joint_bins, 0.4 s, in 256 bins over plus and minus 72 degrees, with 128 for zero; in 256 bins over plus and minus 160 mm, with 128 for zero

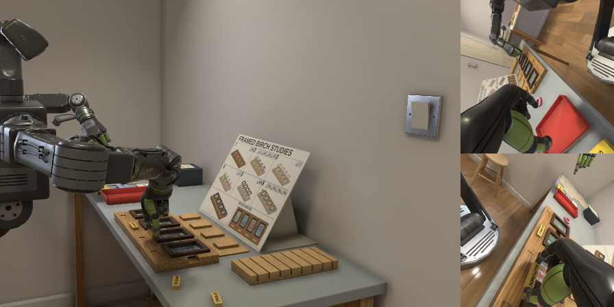R joints 88 79 -97 124 111 -57 -55, 339 -238 59, 7 -4 -100, 1 100 -4, 31, tips 15 14 125, 15 75 125, 6 45 63, -10 42 56, -22 42 51. L joints 71 106 -65 125 131 -63 -90, 316 336 164, 42 -4 -91, 9 100 0, 38, tips 15 -11 125, 15 -82 125, 6 -44 74, -10 -41 66, -21 -39 60. Torso joints 343. Base. Camera -1 -1382 461, 43 89 -16, 90 -44 3

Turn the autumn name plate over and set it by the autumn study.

125 126 126 133 120 134 135 40 128 128 128 128 128 128 128 128 128 128 128 128 128 128 128 128 128 128 128 128 128 128 100 128 128 128 128 128 128 128 128 128 128 128 128 128 128 128 128 128 128 128
